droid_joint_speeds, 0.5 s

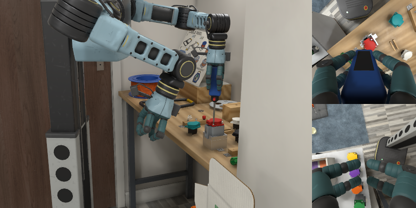R joints 40 97 -70 134 -95 89 116, 202 -374 196, -43 -10 -90, -23 97 0, 9, tips 19 -13 109, 19 12 109, -19 13 109, -19 -13 109. L joints 78 25 -85 101 -99 92 154, 426 41 249, -2 1 -100, 20 98 0, 32, tips 19 24 130, 19 -24 130, -19 -25 130, -19 26 131. Torso joints 828. Base. Camera 293 -1351 575, -6 96 -28, 100 6 -1

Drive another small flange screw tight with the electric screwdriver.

[0.00, 0.00, 0.00, 0.00, 0.00, 0.00, 0.00, 0.92, 0.000, 0.000, 0.000, 0.000, 0.000, 0.000, 0.000, 0.000, 0.000, 0.000, 0.000, 0.000, -0.02, 0.05, 0.02, -0.01, 0.03, -0.03, -0.07, 0.85, 0.000, 0.000, 0.000, 0.000, 0.000, 0.000, 0.000, 0.000, 0.000, 0.000, 0.000, 0.000, 0.000, 0.000, 0.000, 0.000]
